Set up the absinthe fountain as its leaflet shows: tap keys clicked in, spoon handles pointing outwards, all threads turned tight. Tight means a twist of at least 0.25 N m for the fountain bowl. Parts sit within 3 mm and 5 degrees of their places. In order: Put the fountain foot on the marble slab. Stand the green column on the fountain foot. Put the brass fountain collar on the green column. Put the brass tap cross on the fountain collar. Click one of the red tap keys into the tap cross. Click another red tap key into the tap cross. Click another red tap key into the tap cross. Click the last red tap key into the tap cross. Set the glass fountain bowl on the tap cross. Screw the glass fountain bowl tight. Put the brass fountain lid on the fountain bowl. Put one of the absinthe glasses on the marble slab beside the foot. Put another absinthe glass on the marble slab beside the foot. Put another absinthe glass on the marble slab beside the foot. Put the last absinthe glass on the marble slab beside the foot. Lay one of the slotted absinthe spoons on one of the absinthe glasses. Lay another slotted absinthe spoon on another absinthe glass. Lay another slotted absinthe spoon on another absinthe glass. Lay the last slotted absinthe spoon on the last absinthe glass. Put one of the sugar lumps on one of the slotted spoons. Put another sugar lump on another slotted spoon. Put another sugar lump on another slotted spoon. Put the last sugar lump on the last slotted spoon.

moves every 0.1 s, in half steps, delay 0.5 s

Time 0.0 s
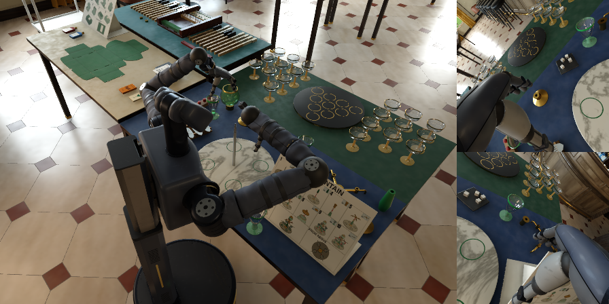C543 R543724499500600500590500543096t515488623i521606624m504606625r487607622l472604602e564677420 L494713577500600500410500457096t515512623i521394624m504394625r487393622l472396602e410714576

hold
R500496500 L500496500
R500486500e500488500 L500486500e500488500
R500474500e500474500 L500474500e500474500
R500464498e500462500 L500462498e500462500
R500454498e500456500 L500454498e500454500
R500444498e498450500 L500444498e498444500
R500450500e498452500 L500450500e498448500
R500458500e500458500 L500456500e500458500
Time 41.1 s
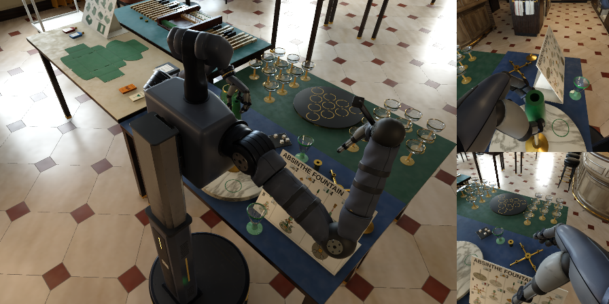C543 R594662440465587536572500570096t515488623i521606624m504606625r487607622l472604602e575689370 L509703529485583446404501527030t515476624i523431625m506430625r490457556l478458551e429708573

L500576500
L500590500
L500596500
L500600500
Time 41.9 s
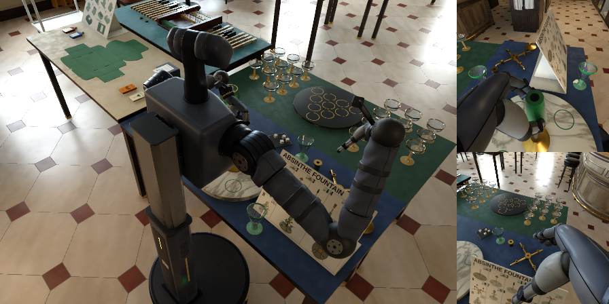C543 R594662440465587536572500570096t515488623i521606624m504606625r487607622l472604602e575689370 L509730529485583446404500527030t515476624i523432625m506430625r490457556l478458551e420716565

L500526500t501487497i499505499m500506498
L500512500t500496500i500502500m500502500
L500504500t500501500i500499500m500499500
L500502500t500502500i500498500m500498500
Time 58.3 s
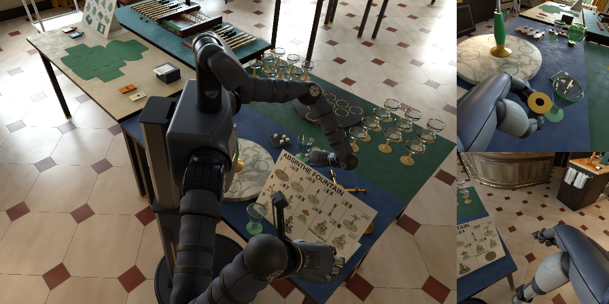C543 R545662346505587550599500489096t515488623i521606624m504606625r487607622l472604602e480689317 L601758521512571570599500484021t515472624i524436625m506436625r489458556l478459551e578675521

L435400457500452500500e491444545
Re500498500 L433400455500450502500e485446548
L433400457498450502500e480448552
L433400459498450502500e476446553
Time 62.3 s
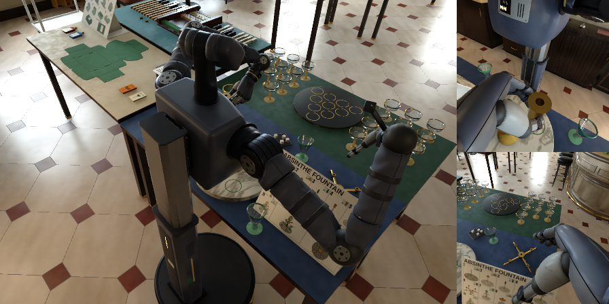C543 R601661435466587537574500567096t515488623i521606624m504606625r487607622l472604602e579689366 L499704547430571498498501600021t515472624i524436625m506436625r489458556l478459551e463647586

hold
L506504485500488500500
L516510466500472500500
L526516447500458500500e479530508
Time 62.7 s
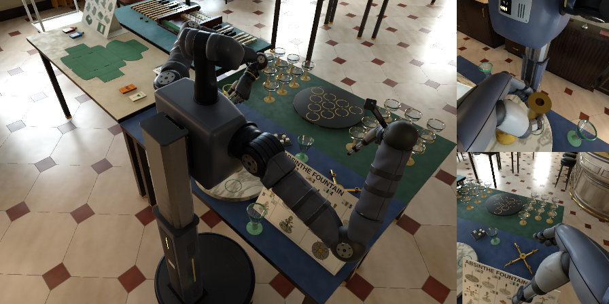C543 R601662437466587536573500568096t515488623i521606624m504606625r487607622l472604602e581689368 L498704548430571497497500600021t515472624i524436625m506436625r489458556l478459551e461647586

L536516438500450500500
L544514439500452498500e483534506
L547512449500460498500e496528502
L531520469498476500500e502524502
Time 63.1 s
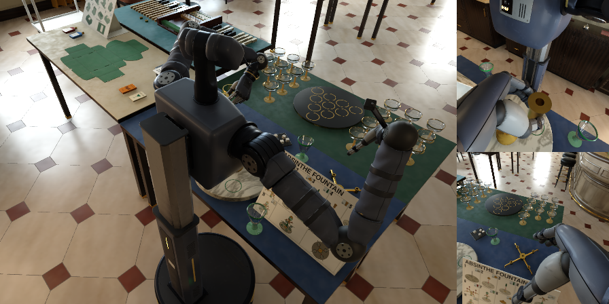C543 R601662437466587536573500568096t515488623i521606624m504606625r487607622l472604602e581689368 L498704546430571495493501600021t515472624i524436625m506436625r489458556l478459551e461647586

L513526487
L502520498500498498500
L500508500
hold
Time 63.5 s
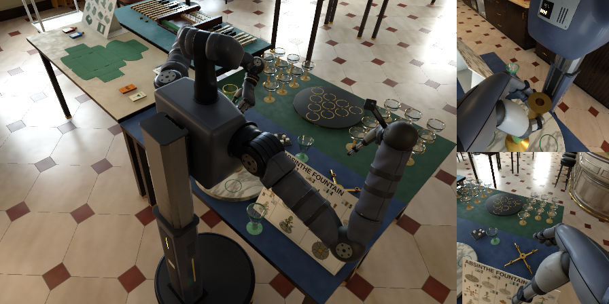C543 R601662437466587536573500568096t515488623i521606624m504606625r487607622l472604602e581689368 L507708532436571471458500591021t515472624i524436625m506436625r489458556l478459551e457654588

hold
L500508500500498500500
L500518500
L500522502
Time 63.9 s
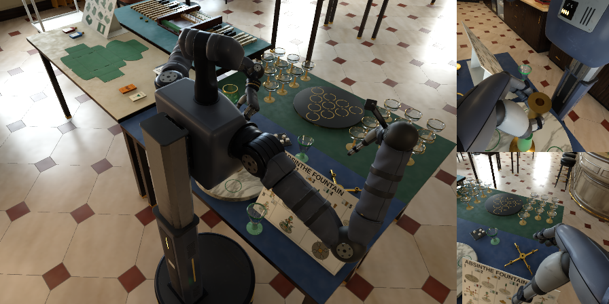C543 R602662437466587536573500568096t515488623i521606624m504606625r487607622l472604602e581689368 L510712529438571466452501588021t515472624i524436625m506436625r489458556l478459551e458657588

L500524502
L500530500
L500534498
L500538498e510516499
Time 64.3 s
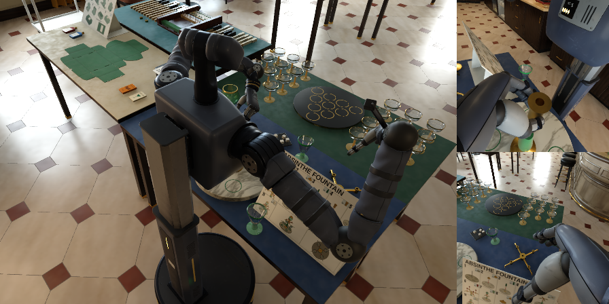C543 R601662436466587536573500568096t515488623i521606624m504606625r487607622l472604602e581689368 L510713529439571465452501588021t515472624i524436625m506436625r489458556l478459551e458657588

L500542500500500500500e512512499
L500548500
L500550500
L500548500
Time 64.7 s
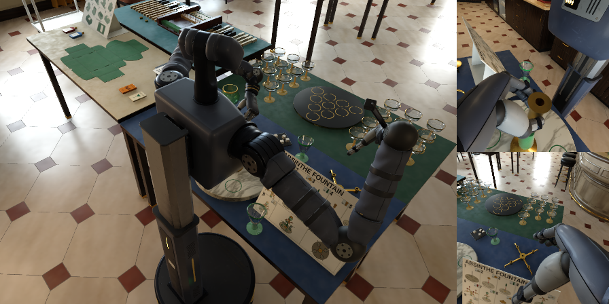C543 R601662437466587536573500568096t515488623i521606624m504606625r487607622l472604602e581689368 L510720529439571465451501587021t515472624i524436625m506436625r489458556l478459551e459662588

L500542498
L500530498
L500520498t500489497i499506498m500505498
L500510498t500496499i500502499m500501499
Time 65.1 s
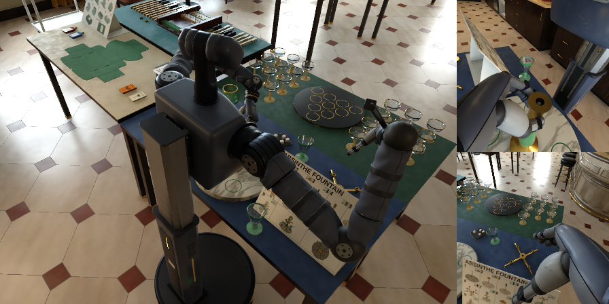C543 R601662437466587536573500568096t515488623i521606624m504606625r487607622l472604602e581689368 L510728529439571465451501587021t516472624i524436625m506437625r489458556l478459551e461664587

L500504500t500501500i500499500m500499500
L500502500t500502500i500497500m500497500
Lt500503500i500496500m500496500
Lt500503500i500495500m500496500
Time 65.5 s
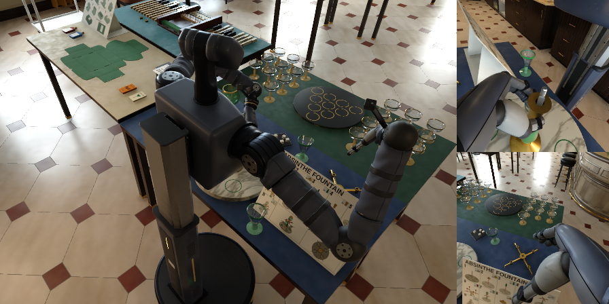C543 R601662437466587536573500568096t515488623i521606624m504606625r487607622l472604602e581689368 L510737529439571465451501587021t516472624i524436625m506437625r489458556l478459551e463670587

Lt500510499i500489500m500489500r500500503l501501504
Lt500508500r500501503l500501503
L500498500r500502507l501502506
L509492505t500501500r500501504l500501503e510490499
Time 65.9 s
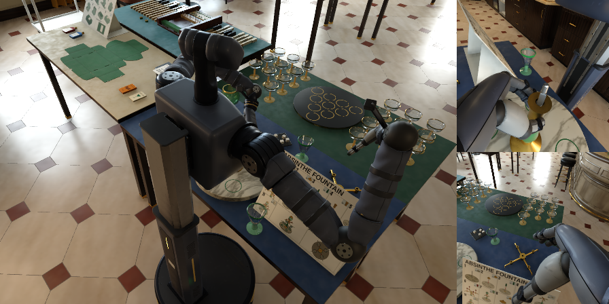C543 R601662437466587536573500568096t515488623i521606624m504606625r487607622l472604602e581689368 L510739529439571465451501587025t515475625i524435625m506435625r489458556l478459551e463671587

L519486512l500500503
L534476520r500500502l501500502
L545468525l501500502
L543468524r500500502
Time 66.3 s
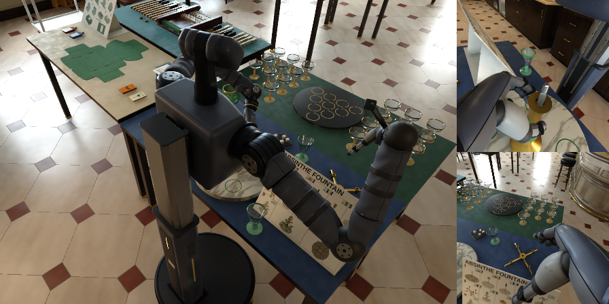C543 R601662437466587536573500568096t515488623i521606624m504606625r487607622l472604602e581689368 L510739529439571465451501587043t515483624i524425625m506425625r490458558l478459553e463671587

L532476517r500500502l500500501
L517486510
hold
Ll501500501
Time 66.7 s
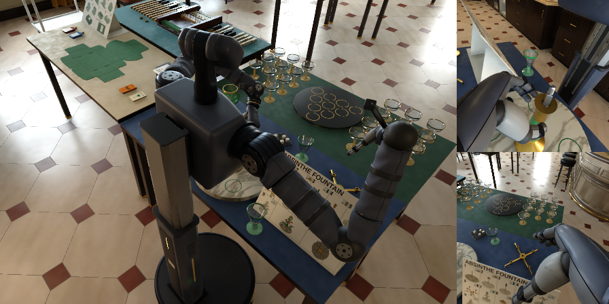C543 R601662437466587536573500568096t515488623i521606624m504606625r487607622l472604602e581689368 L514736531439571465451501587046t515484624i524423625m506423625r490459563l478460557e466669586

Lr500500501
hold
hold
L497504530505486493500t500505500i500495500m500495500
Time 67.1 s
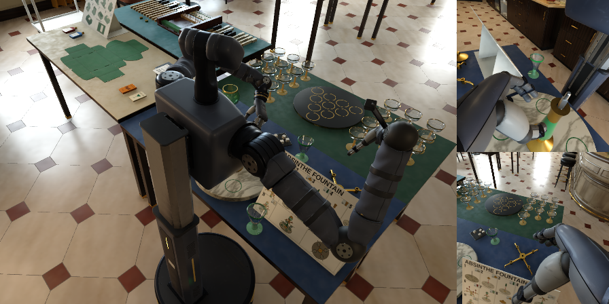C543 R602662437466587536573500568096t515488623i521606624m504606625r487607622l472604602e581689368 L522731535439571465451501587046t515484624i524423625m506423625r490459565l478461559e470668585

L495510563511470487500
L490516598516456480500
L489520618522446476500
L487524626525442475500e394488503
L487528624528442479500
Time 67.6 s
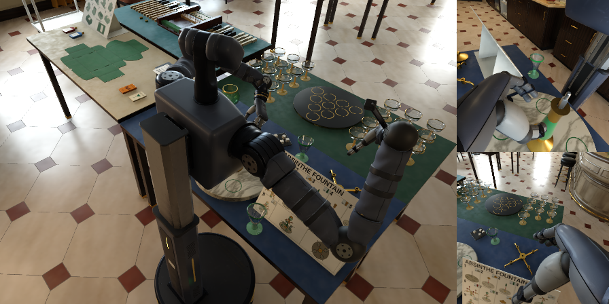C543 R602662436466587536573500568096t515488623i521606624m504606625r487607622l472604602e581689368 L522731537441572464448500585047t515484624i524422625m506422625r490459566l479461560e468667586

L487530620530442483500
L486532616531444487500
L488530598527454491500
L492524571521466494500
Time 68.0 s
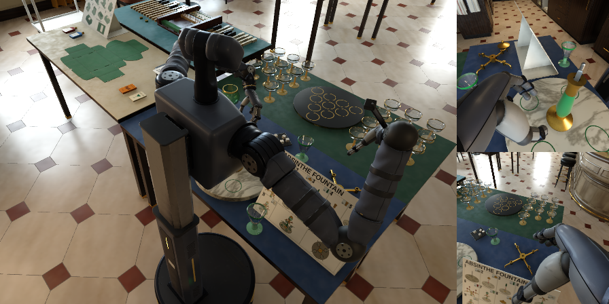C543 R601662437466587536573500568096t515488623i521606624m504606625r487607622l472604602e581689368 L521735558465584458423500564055t515488624i524418625m506418625r490459566l479461560e452667588

L496514537512482497500
L499504512
hold
hold
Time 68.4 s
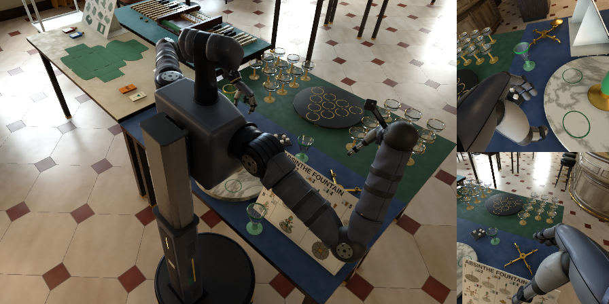C543 R601662436466587537573500568096t515488623i521606624m504606625r487607622l472604602e581689368 L519742584491595469404500527055t515488624i524418625m506418625r490459566l479461560e433666587

hold
B500500496
B499500487
B498500476
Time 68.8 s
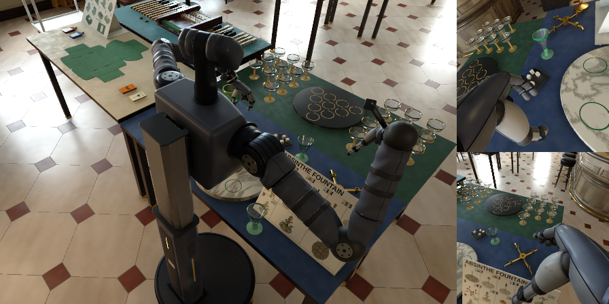C543 R601662437466587536573500568096t515488623i521606624m504606625r487607622l472604602e581689368 L518744591497597475401501516055t515488624i524418625m506418625r490459566l479461560e429666586

R500500496 L502498496 B497500467
L502498496 B496500459
R500500496 B496500451
L502500500 B496500443
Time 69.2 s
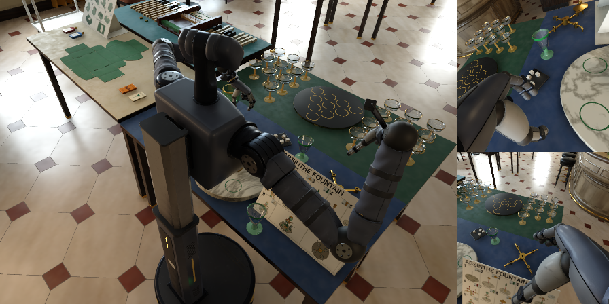C543 R601662436466587537574500568096t515488623i521606624m504606625r487607622l472604602e580689367 L519745591496597475401501517055t515488624i524418625m506418625r490459566l479461560e429666586

L502500500 B495500436
B494500431
B494500426
B493500423
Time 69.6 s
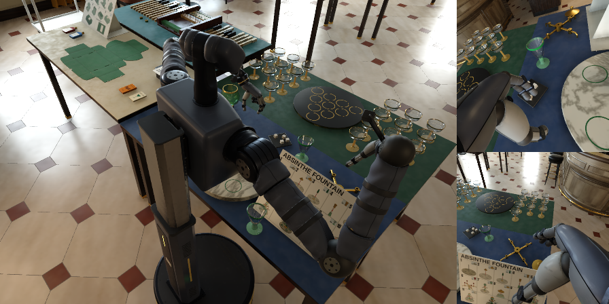C543 R597662418471587541582500558096t515488623i521606624m504606625r487607622l472604602e567690353 L535744583493597476404501530055t515488624i524418625m506418625r490459566l479461560e446666590

R498500498 B493500420
L500500500 B493501418
B493501417
B493501419
